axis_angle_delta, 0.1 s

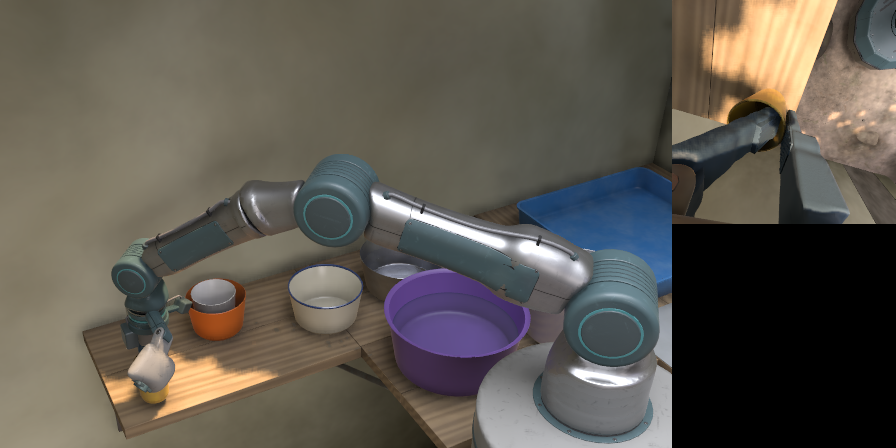R 121 732 872, 4 3 -100, -79 -61 -5, 6. Base. Camera -962 225 1906, 84 14 -52, 16 -99 0

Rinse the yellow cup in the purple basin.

position: 1.2 -2.5 3.0; rotation: -0.01 0.01 -1.00 6.0; gripper: 0.0
base: 0.0 0.0 0.0
